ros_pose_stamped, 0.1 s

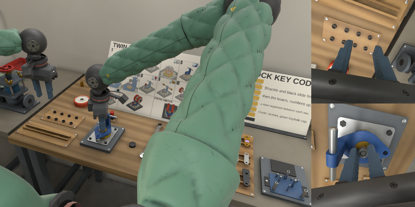R 671 -30 62, 1 0 -100, -98 -19 -1, 16. L 727 204 142, -1 0 -100, 14 99 0, 36. Base. Camera -45 -251 665, 83 3 -56, 8 -100 6
right_pose: {position: {x: 0.6711, y: -0.0296, z: 0.0618}, orientation: {x: -0.771, y: 0.637, z: -0.002, w: 0.002}}
right_gripper: {position: 0.0162}
left_pose: {position: {x: 0.7266, y: 0.2040, z: 0.1423}, orientation: {x: -0.069, y: -0.998, z: 0.002, w: 0.002}}
left_gripper: {position: 0.0362}
base: {forward: 0.0000, left: 0.0000, turn_left: 0.000}

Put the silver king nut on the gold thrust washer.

right_pose: {position: {x: 0.6704, y: -0.0294, z: 0.0623}, orientation: {x: -0.771, y: 0.637, z: -0.001, w: 0.001}}
right_gripper: {position: 0.0093}
left_pose: {position: {x: 0.7268, y: 0.2039, z: 0.1422}, orientation: {x: -0.069, y: -0.998, z: 0.001, w: 0.002}}
